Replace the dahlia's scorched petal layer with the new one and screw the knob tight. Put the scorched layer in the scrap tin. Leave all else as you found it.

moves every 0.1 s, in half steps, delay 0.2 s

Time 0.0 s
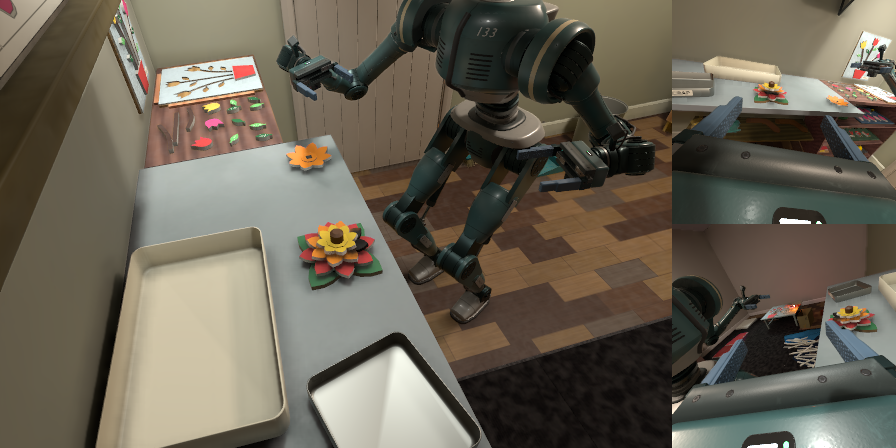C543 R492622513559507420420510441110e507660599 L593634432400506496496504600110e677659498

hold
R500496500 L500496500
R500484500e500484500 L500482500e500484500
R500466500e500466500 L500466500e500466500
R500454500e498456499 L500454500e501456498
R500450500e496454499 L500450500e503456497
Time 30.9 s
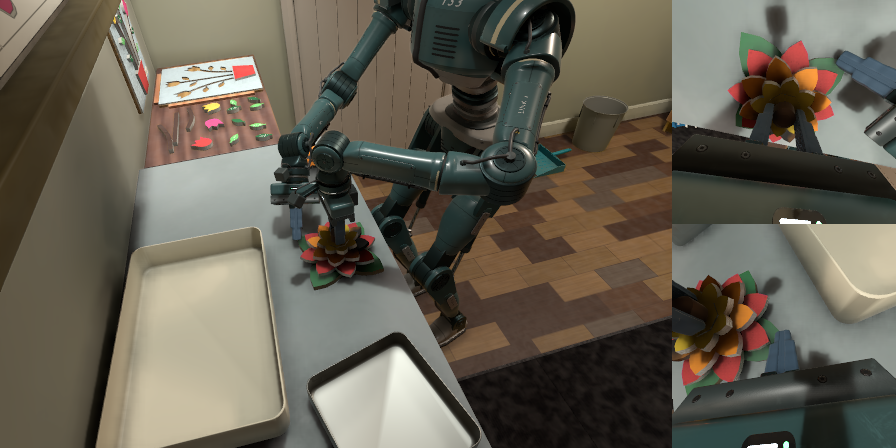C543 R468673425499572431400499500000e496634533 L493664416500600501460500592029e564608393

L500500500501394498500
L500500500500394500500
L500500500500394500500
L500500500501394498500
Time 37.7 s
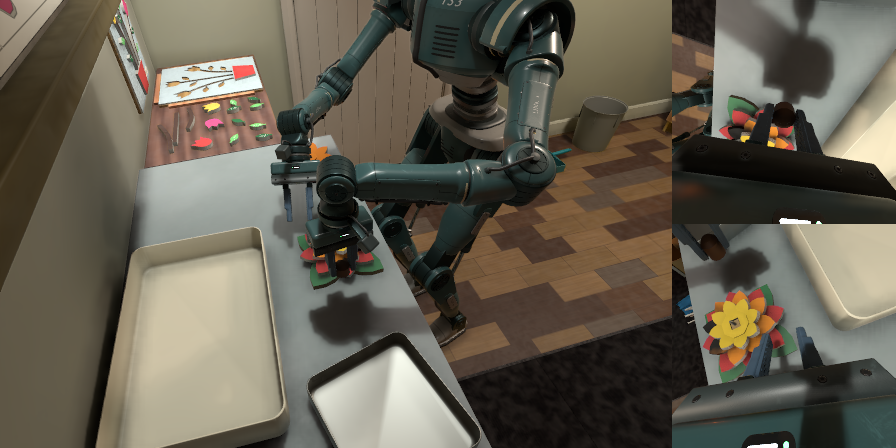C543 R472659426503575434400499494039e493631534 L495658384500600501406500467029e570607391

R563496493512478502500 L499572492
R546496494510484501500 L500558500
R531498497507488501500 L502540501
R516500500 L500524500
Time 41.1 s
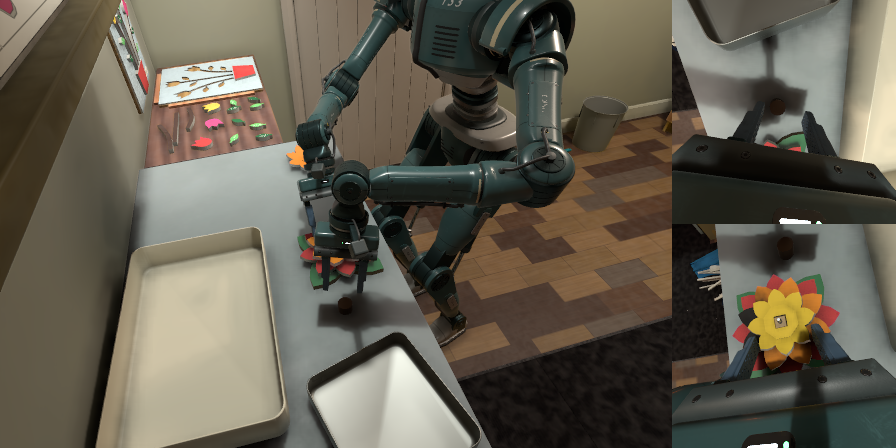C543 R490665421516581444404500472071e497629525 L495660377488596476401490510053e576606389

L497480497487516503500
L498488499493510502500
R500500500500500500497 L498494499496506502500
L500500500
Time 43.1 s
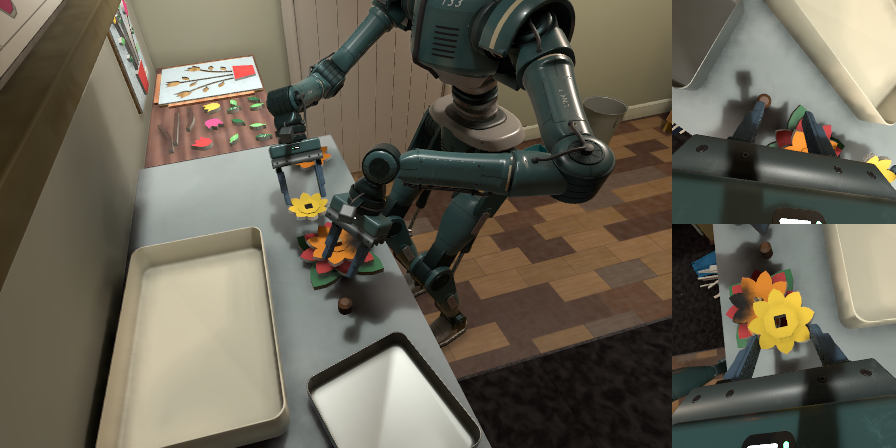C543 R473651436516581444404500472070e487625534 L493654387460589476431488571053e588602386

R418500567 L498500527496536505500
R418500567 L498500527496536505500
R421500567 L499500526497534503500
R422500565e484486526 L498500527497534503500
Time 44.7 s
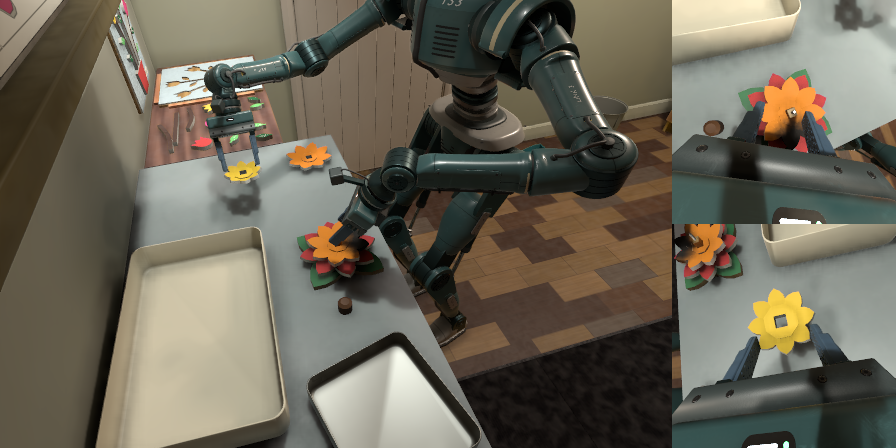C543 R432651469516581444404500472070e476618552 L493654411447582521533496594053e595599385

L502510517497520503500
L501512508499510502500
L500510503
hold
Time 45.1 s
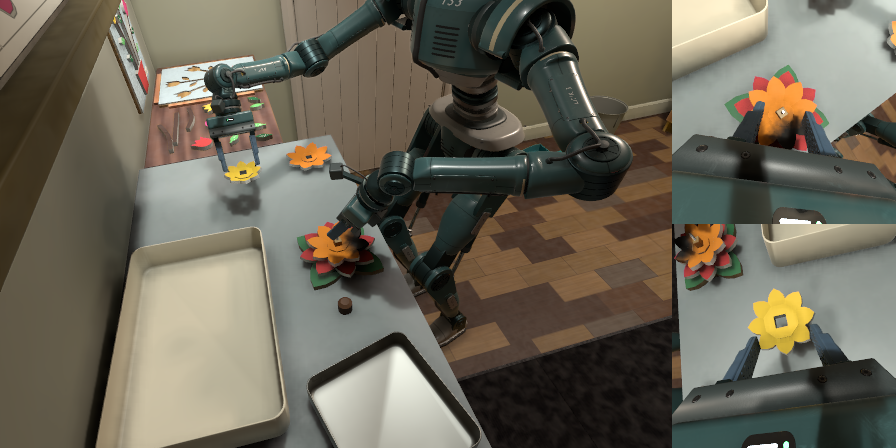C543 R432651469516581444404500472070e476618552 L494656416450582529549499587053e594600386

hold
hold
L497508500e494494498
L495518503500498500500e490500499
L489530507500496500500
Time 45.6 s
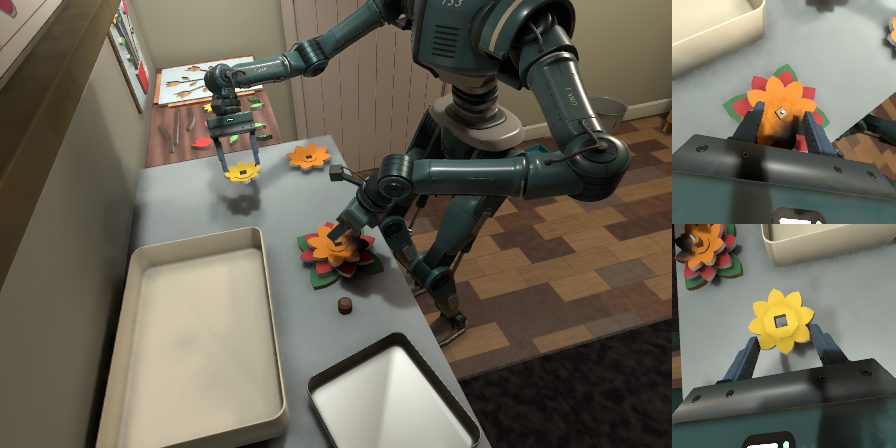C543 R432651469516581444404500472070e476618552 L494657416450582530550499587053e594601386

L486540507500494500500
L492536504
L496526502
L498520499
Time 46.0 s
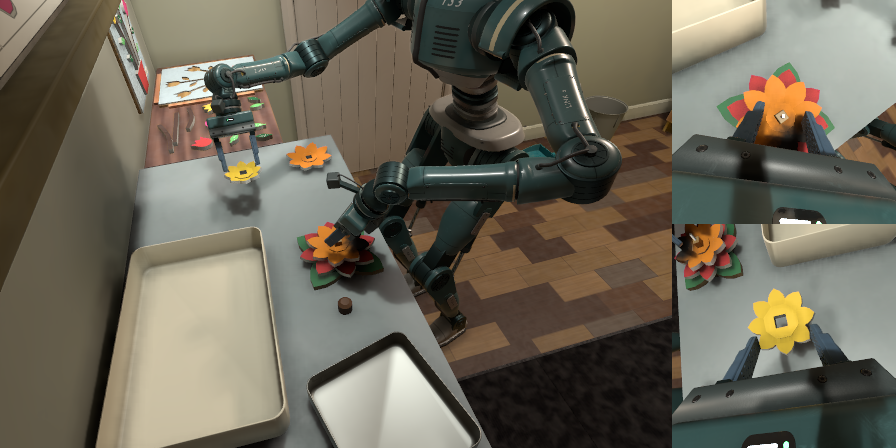C543 R432651469516581444404500472070e476618552 L491663417450582528548499588053e591603386

L500518500
hold
hold
hold
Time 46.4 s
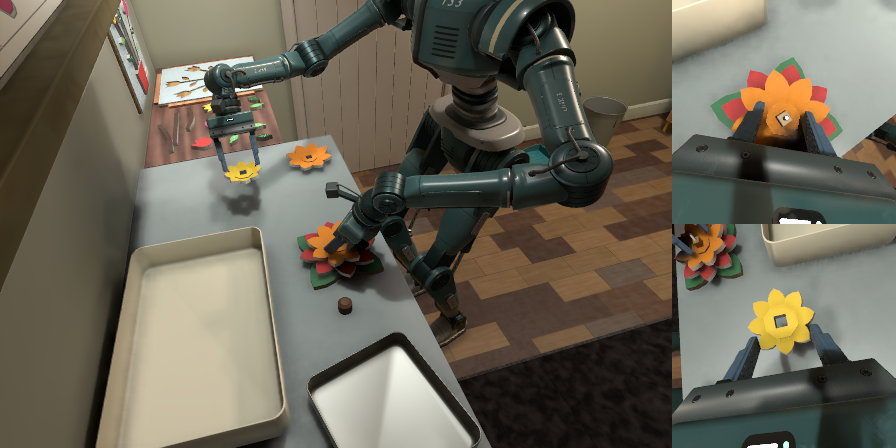C543 R432651469516581444404500472070e476618552 L491668417449582528547499588053e590605387

R500500500 L500502500501500498497
hold
L500502500500500500497
hold
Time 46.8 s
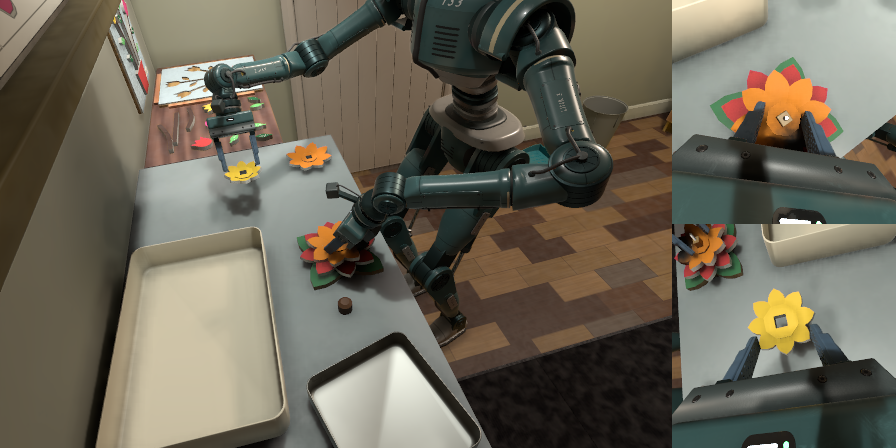C543 R432651469516581444404500472070e476618552 L491668417449582528547499588050e590605387

L500502500500498500497
hold
L502502501500500500497
hold
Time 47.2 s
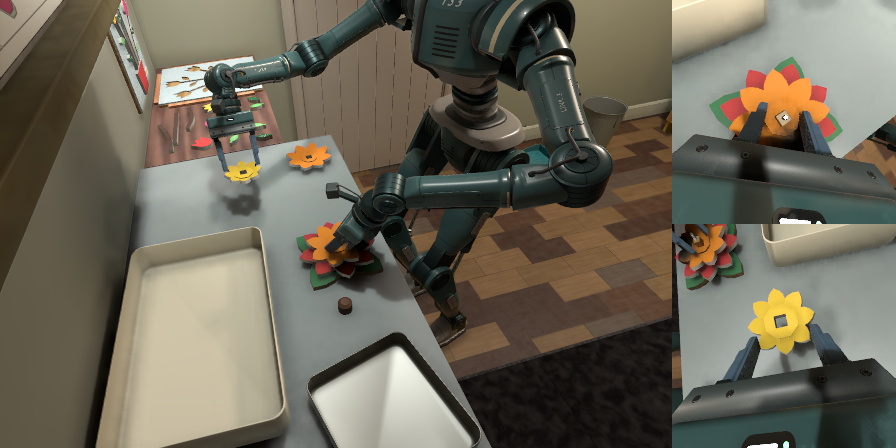C543 R432651469516581444404500472070e476618553 L491668417449581528547499588046e590605387

hold
L500502500501500498496
L500502500501500498508
hold
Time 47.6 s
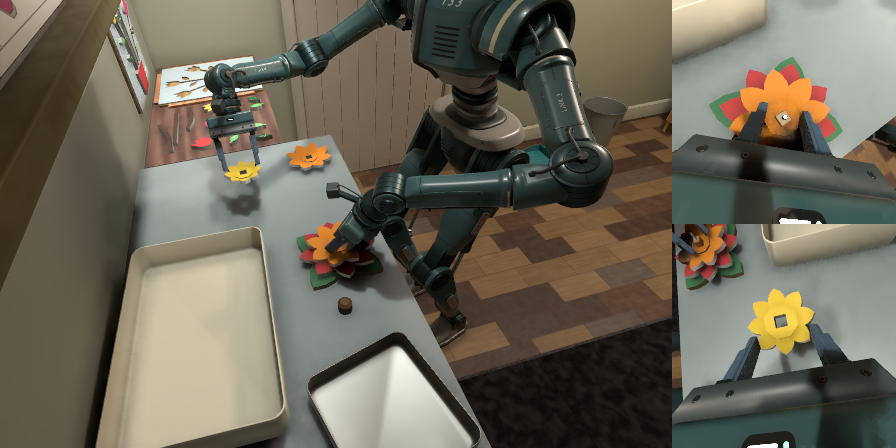C543 R432651469516581444404500472070e476618553 L491668417449581527547500588045e590605387

hold
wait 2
L500490500
L500478500
L498464499
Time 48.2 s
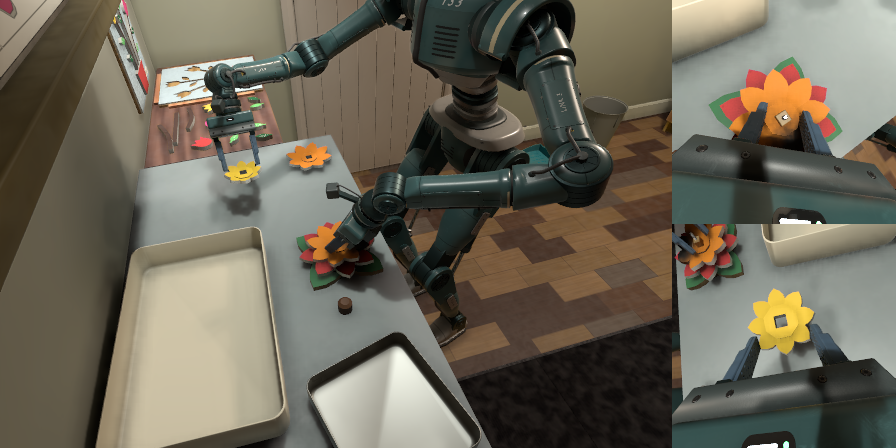C543 R432651469516581444404500472070e476618553 L491668417449582528547499588046e590605387

L500458500
L500446500
L500438500
L500448500
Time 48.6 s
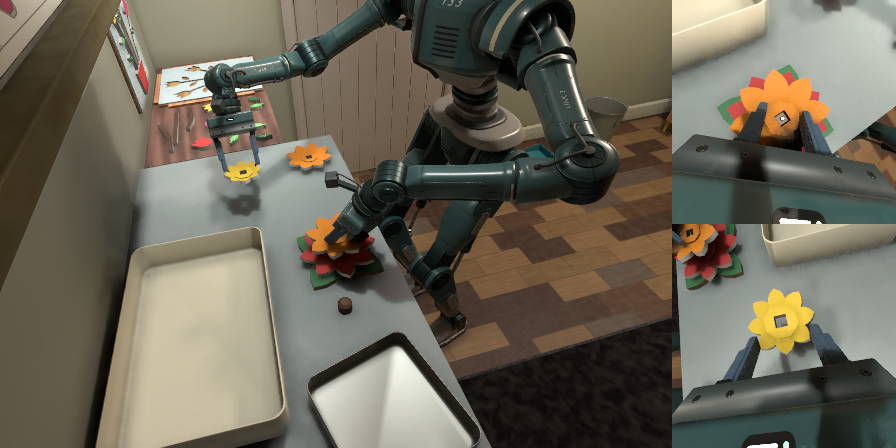C543 R432651469516581444404500472070e476618553 L491660417449582528547499588046e591603386

L500464500
L498480499
hold
L500500500
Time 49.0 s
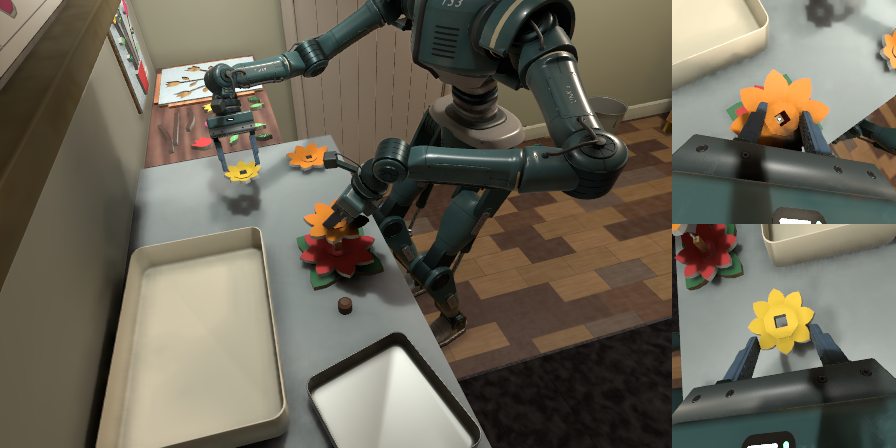C543 R432651469516581444404500472070e476618553 L491650417449582528547499588046e592599385

hold
L501502498
L503502487500496500500
L505500473500490500500
L509500445500482500500
L514500421500474500500
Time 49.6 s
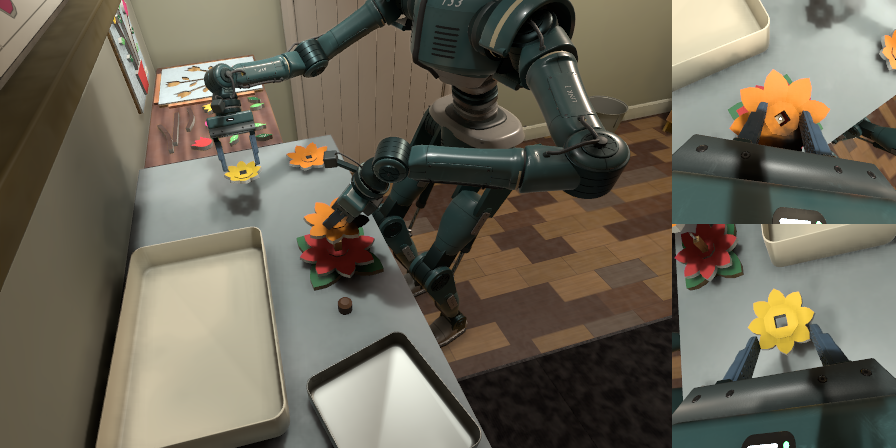C543 R432651469516581444404500472070e476618553 L491649416449582527546499589046e592599385

L517500405500468500500
L518500398498464499500
L520500395498464499500
L520500395499464502500
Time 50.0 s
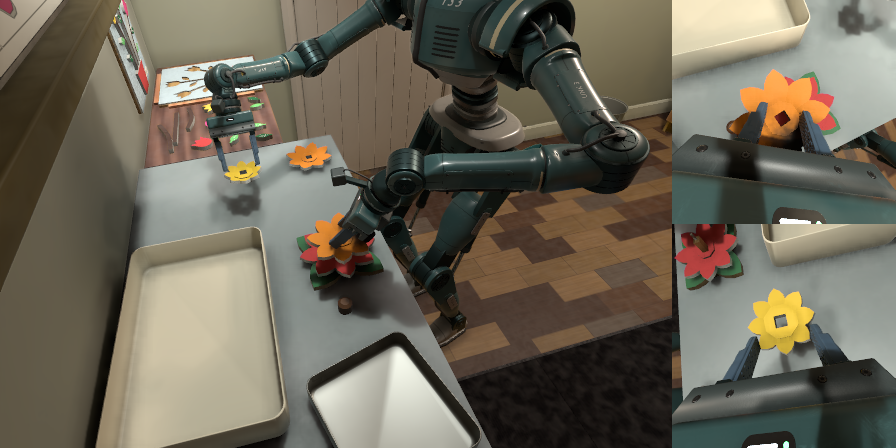C543 R432651469516581444404500472070e476618553 L494649400445582518529499596046e598596385

L520500395499464502500
L520500395498462499500
L522500396498462499500
L523500394500464500500
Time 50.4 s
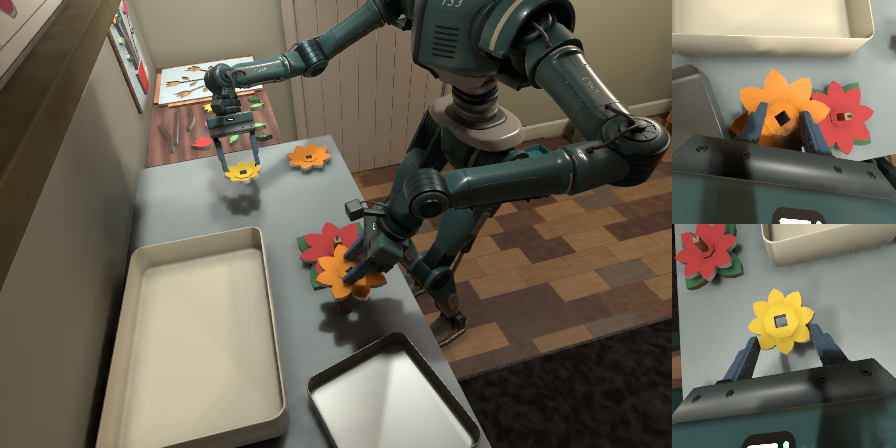C543 R432651469516581444404500472070e476618553 L498649377442582502502499600046e604593385

L523500394500464500500
L522502396498464499500e487496497
L522502396497464500500
L522500396499464502500
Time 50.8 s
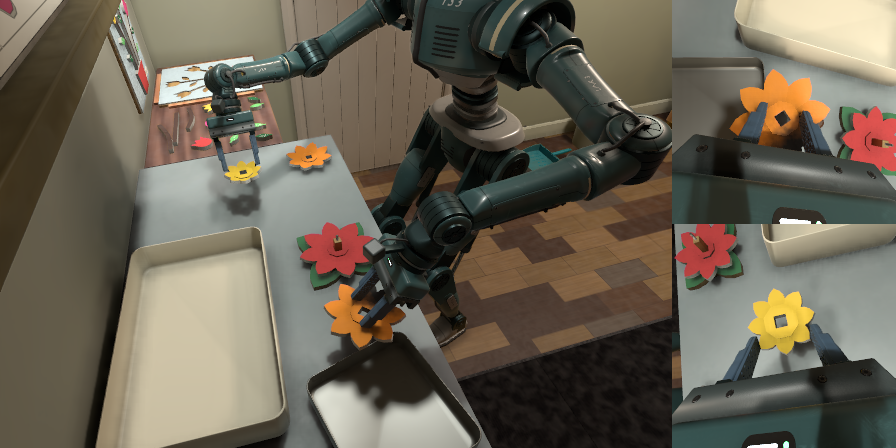C543 R432651469516581444404500472070e476618553 L503649354444582486474499597046e604593385

L523506404500466500500
L520512417498470499500
L511518449498482499500
L504522480
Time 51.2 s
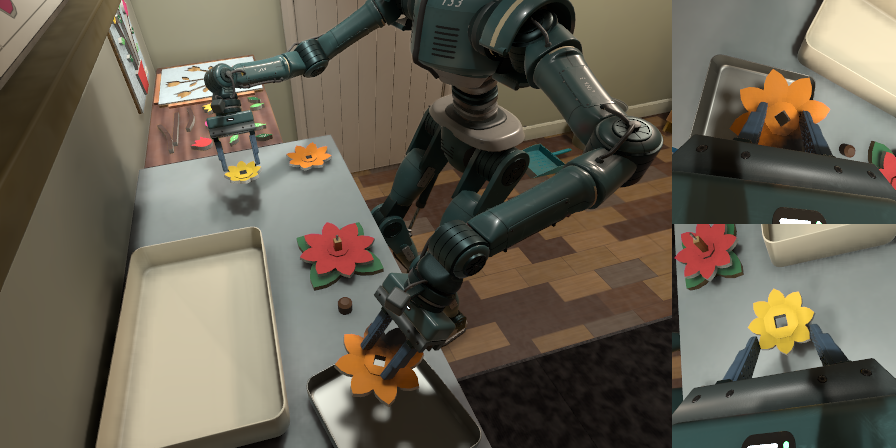C543 R432651469516581444404500472070e476618553 L508650331450582472449499586046e600593384

L501516496
hold
L499500502500500500500
hold
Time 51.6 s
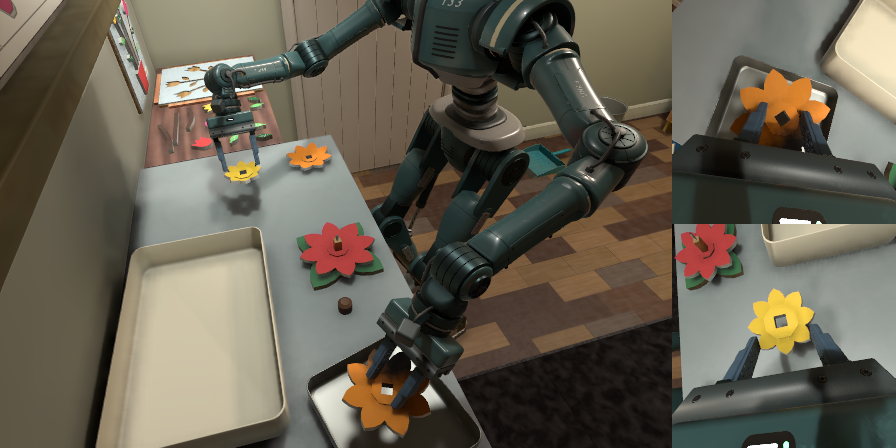C543 R432651469516581444404500472070e476618553 L510654324453582467443500582046e596596384

L499502502
L499510502
L500522500
L500540500
L500556500
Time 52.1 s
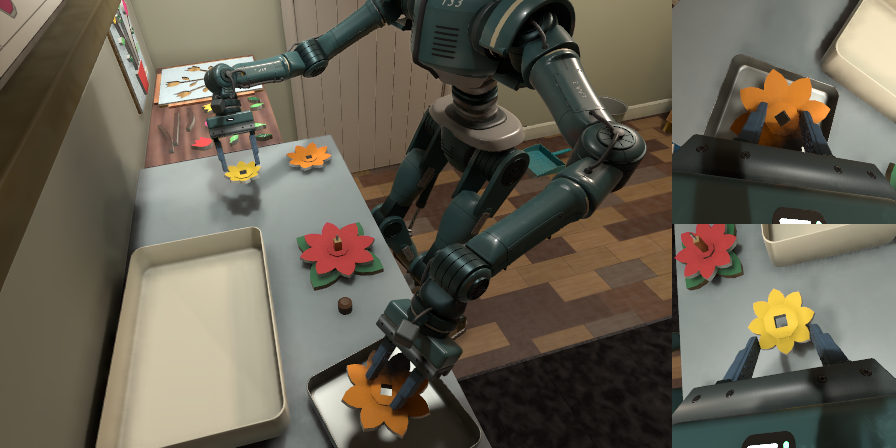C543 R432651469516581444404500472070e476618553 L510656324453582467443500582046e596596384

L500560500
L500556500
L500542500
L500528500
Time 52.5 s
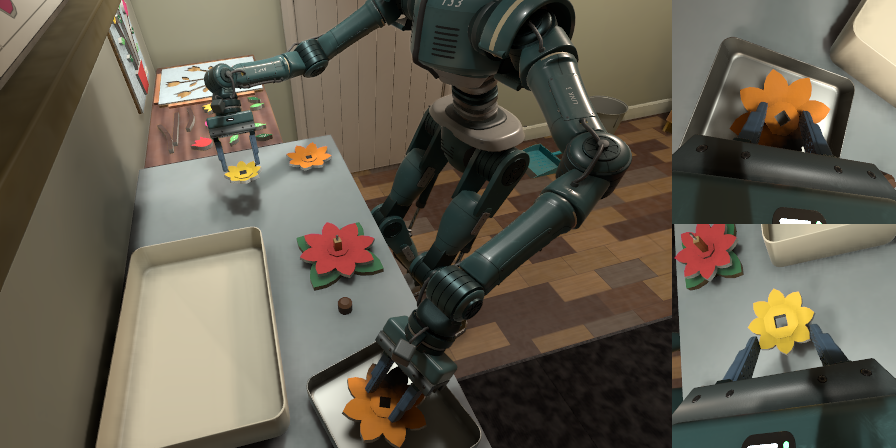C543 R432651469516581444404500472070e476618553 L510667324453582467443500582046e593600385

L500518500
L500514500
hold
L502502501500500500510
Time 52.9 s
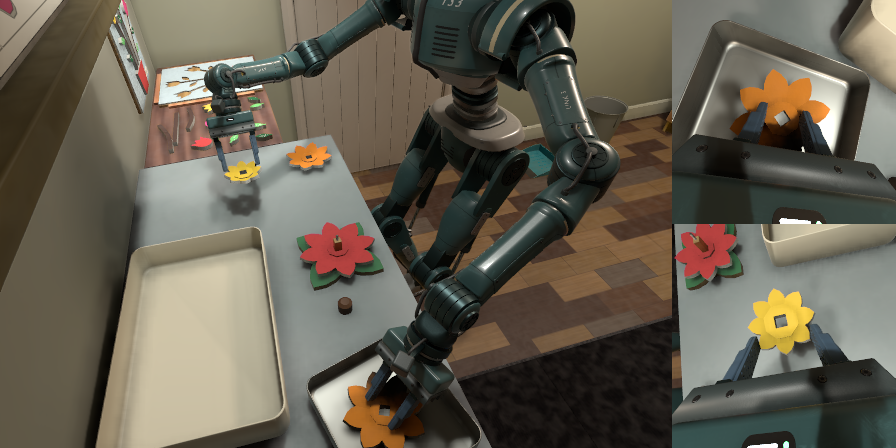C543 R432651469516581444404500472070e476618553 L509673324453582467443500582046e591603386

L502502501500500500507
hold
hold
hold
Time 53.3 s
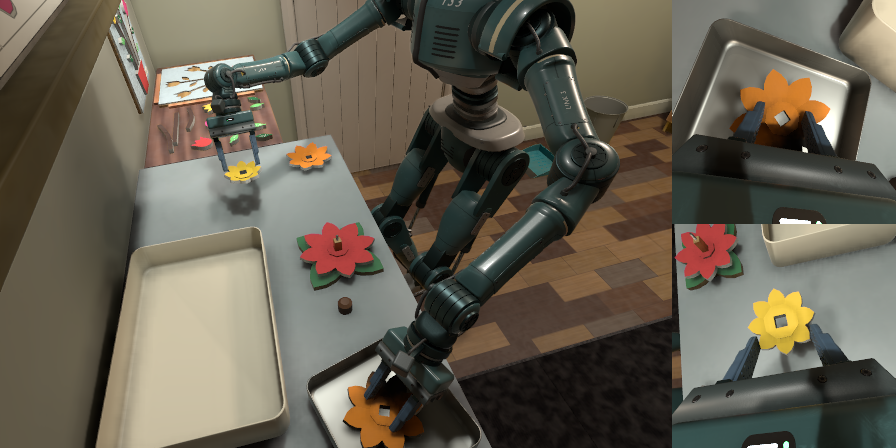C543 R432651469516581444404500472070e476618553 L510673324453582467443500582053e591604386

hold
L500490500
L500472500
L498444499
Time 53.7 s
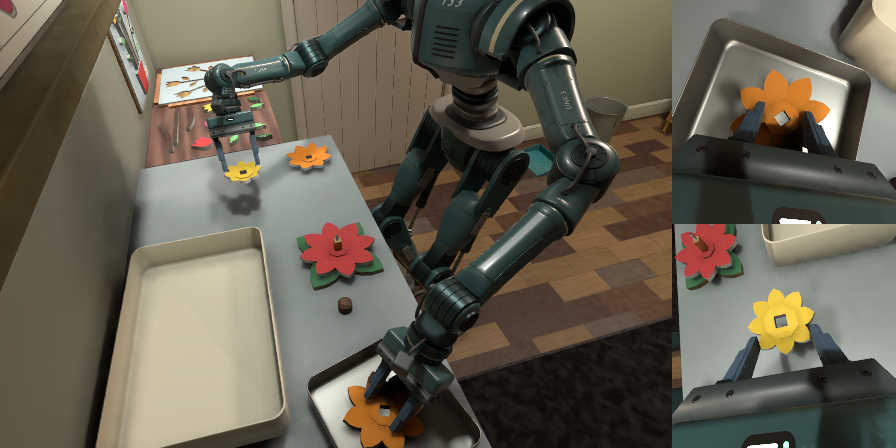C543 R432651469516581444404500472070e476618553 L510673325453582467443500582053e591604386

L498424506
L494422529500504500500
L488436558500510500500
L482462581500514500500
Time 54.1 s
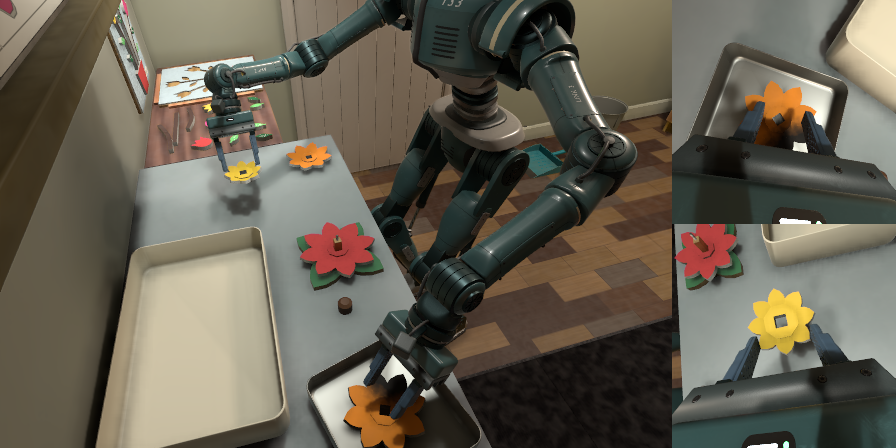C543 R432651469516581444404500472070e476618553 L509660326453582467443500582053e595599385

L477486596500518500500
L477500603500518500500
L478502604502518501500
L478502604502518501500
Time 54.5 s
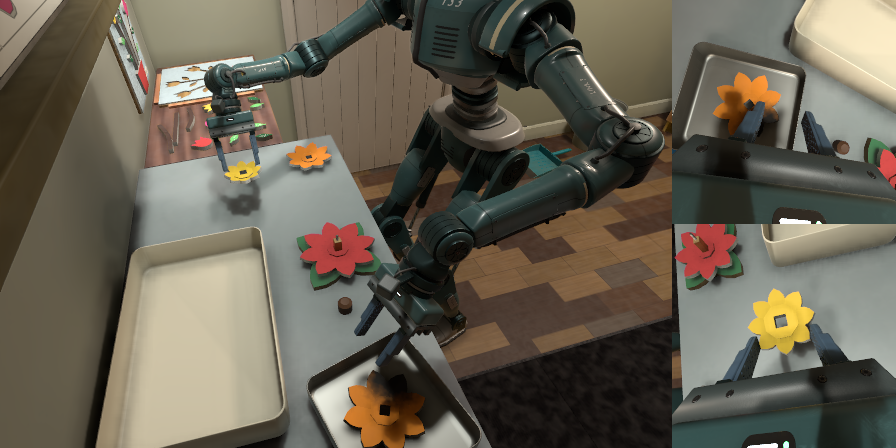C543 R432651469516581444404500472070e476618553 L505653344450582472453501588053e602594385

L478502604500518500500
L478500604500520500500
L477500603501520498500e486502498
L477500603501518498500
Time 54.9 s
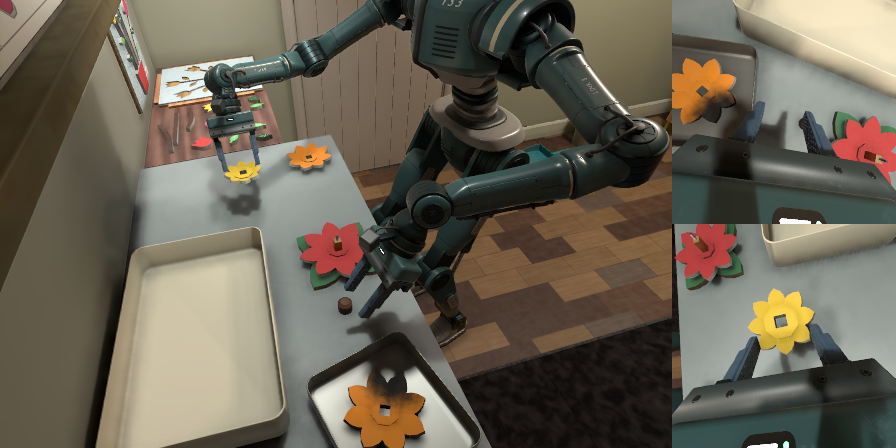C543 R432651469516581444404500472070e476618553 L501654367446582479465500594053e604594385

L475500604500518500500
L478502604500518500500
L478500604500518500500
L478500604500518500500
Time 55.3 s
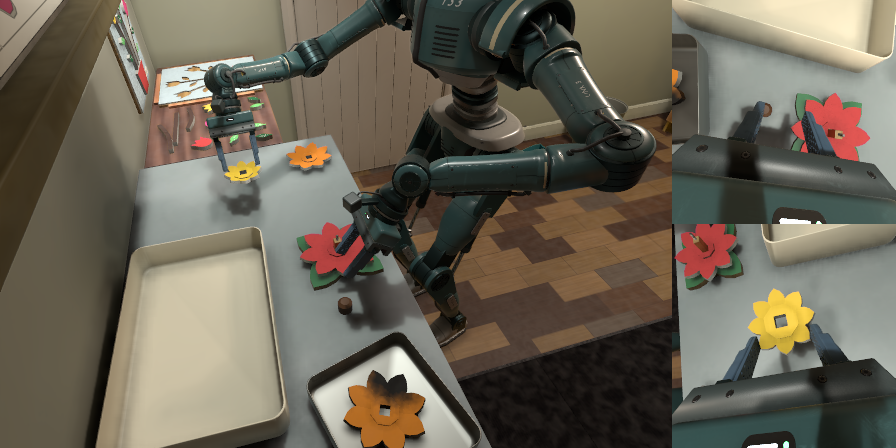C543 R432651469516581444404500472070e476618553 L495654391444582487479500598053e600596385

L478500604502518501500
L478500604502518501500
L480500605500518500500e445524509
L480500605500518500500
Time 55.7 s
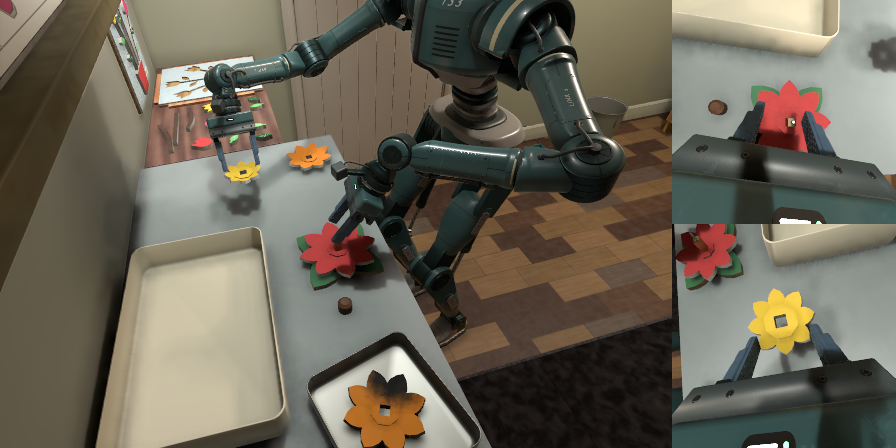C543 R432651469516581444404500472070e476618553 L491654413442582495492500600053e592601386

L478500604500520500500
L478500604501520498500
L478500604500518500500
L479500603500518500500
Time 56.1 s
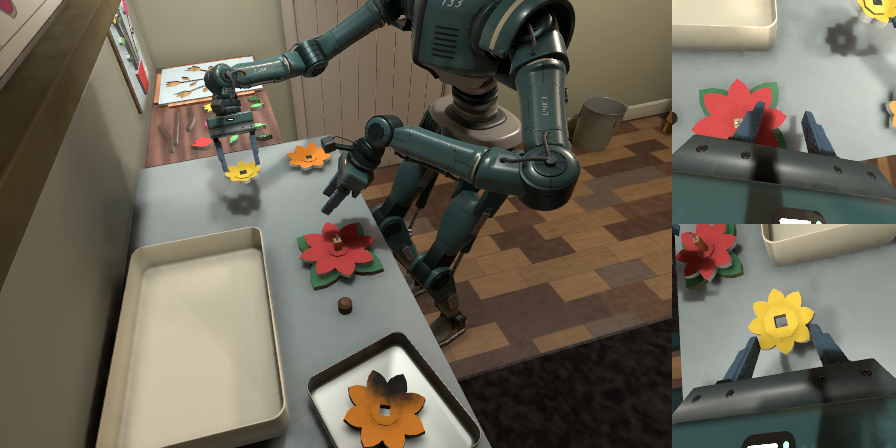C543 R432651469516581444404500472070e476618553 L486654437443582503506500600053e580608389

L481500604500518500500e430522538
L478500604500518500500e428518542
L478500604500518500500e429518547
L481500604500518500500e432518553
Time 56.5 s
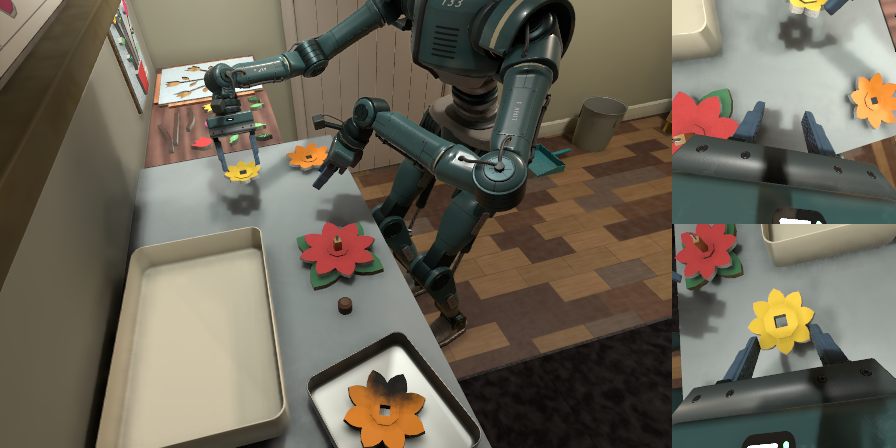C543 R432651469516581444404499472070e476618553 L482654460444582511520500598053e564614396

L481498604502518501500e434514557
L480500605500518500500
L480500605500518500500
L481500604500518500500
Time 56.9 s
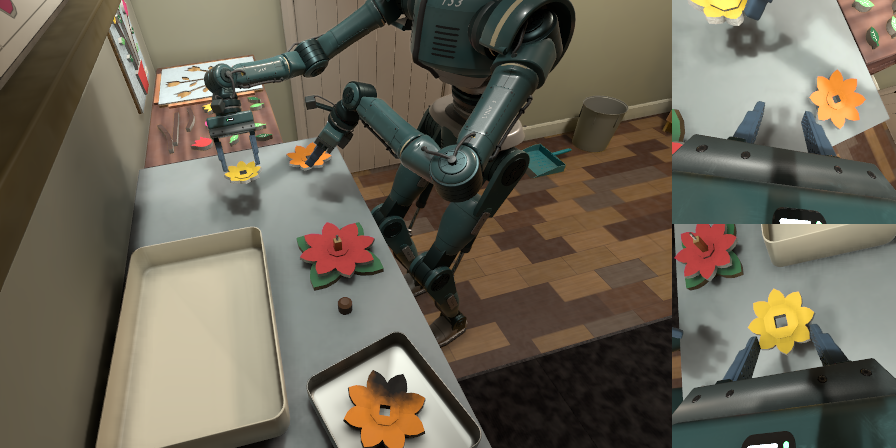C543 R432651469516581444404500472070e476618552 L477654482446582519533500594053e549618408

L482502600500518500500
L484514591502516501500
L485526574503514500500
L491530542
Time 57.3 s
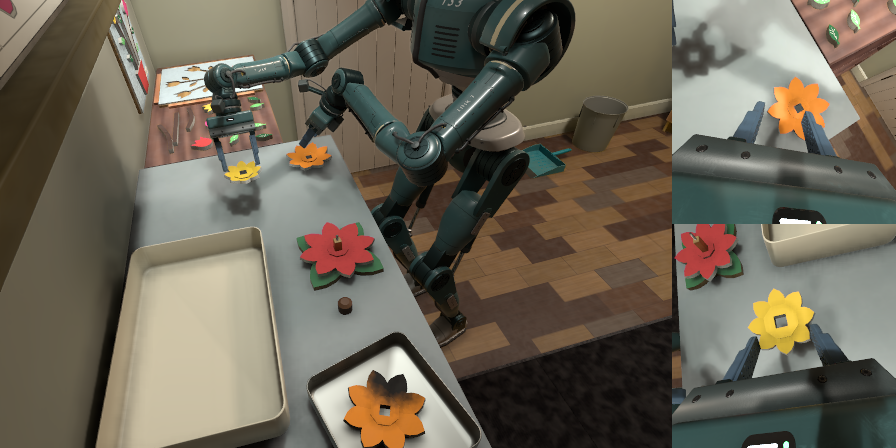C543 R432651469516581444404500472070e476618553 L473654505449582526546501589053e536619423

L497528513500502500500
L500518500
L501506498
hold
